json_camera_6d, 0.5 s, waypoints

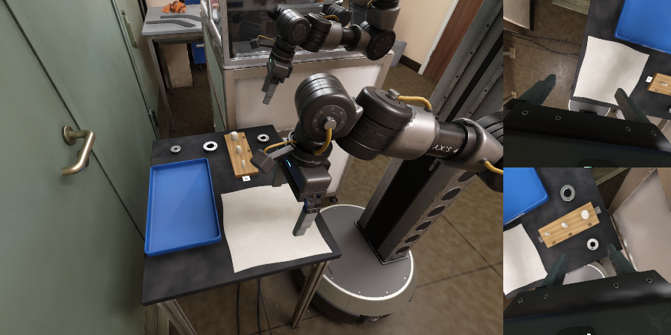R 48 -242 815, -31 68 66, -2 -70 72, 71. L 70 70 479, -14 74 66, -26 -67 70, 110. Base. Camera 594, 0 -72 -69
{"right": {"position": [0.048, -0.242, 0.815], "rotation": [-0.950, -0.213, -0.229, -0.016, -0.698, 0.716], "gripper": 0.071}, "left": {"position": [0.070, 0.070, 0.479], "rotation": [-0.957, 0.073, -0.282, -0.256, -0.671, 0.696], "gripper": 0.110}, "base": [0.000, 0.000, 0.000]}

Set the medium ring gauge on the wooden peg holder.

{"right": {"position": [0.047, -0.163, 0.906], "rotation": [-0.938, -0.256, -0.233, 0.010, -0.694, 0.720], "gripper": 0.071}, "left": {"position": [0.073, 0.150, 0.568], "rotation": [-0.955, 0.068, -0.288, -0.257, -0.671, 0.695], "gripper": 0.110}, "base": [0.000, 0.000, 0.000]}
